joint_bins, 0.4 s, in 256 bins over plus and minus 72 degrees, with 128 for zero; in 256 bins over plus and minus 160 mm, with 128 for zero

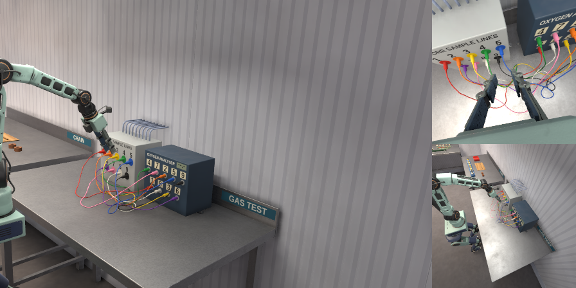R joints -66 4 -63 112 4 36 1, 552 42 241, 51 1 -86, 2 -100 0, 36. Torso joints 298. Base. Camera -485 -1447 741, 75 62 -24, 65 -76 8

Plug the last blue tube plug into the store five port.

135 93 158 140 76 145 176 102 128 128 128 128
